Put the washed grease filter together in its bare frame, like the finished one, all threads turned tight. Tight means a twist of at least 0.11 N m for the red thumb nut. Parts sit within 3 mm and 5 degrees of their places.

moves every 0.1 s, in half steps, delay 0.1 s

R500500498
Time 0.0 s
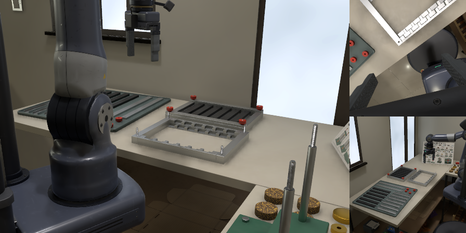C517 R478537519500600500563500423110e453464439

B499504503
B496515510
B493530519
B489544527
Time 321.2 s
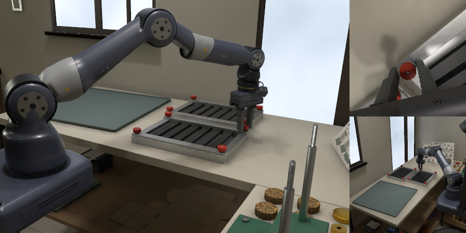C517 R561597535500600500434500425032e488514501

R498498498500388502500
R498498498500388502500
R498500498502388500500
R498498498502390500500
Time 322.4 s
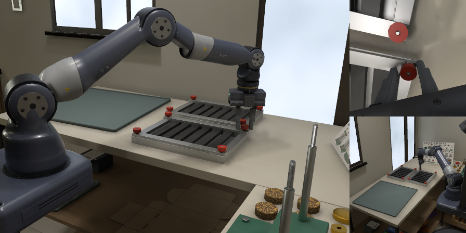C517 R561597535500600500595500531032e488513501

R498498500500388500500
R498498498500404500488
R498498498500480500500
R500498498500564500500
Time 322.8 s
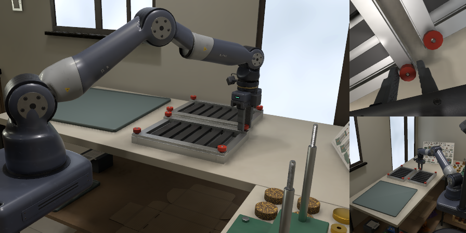C517 R561596535500600500565500576025e487513501

R500498500500604500491
R498498498500612500500
R498498498500612500500
R498498498500612500500
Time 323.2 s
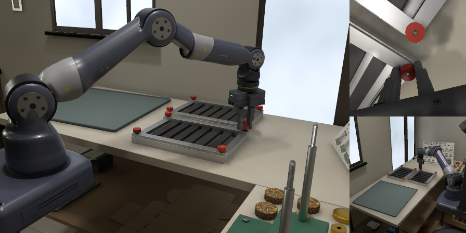C517 R561596535500600500598500517024e488514501

R498498498500612500500
R496498498498610500500
R496498498498612500500
R496498498500612498500
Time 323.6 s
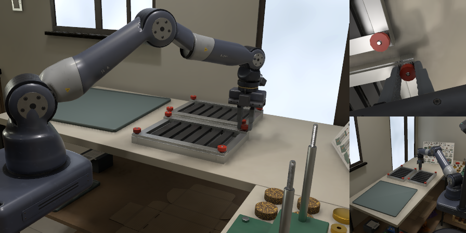C517 R561597535500600500572500431024e488514501

R496498500500612498500
R496498500500612500500
R494498500500612500500
R494498500500612500500
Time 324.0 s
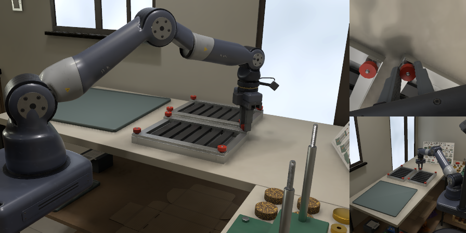C517 R561597535501600500497500400024e488513500

R494498500500612500500
R494498502500612500500
R494498502500610500500
R496498502502612500500
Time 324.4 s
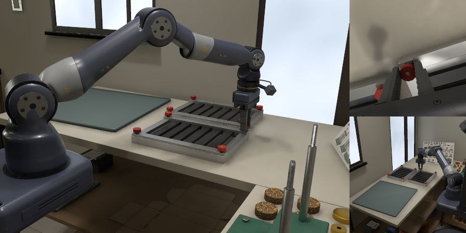C517 R561597535501600499432500427024e488513500

R496498502502612500500
R496498504500612500500
R496496504500612498500
R496496504500612498500
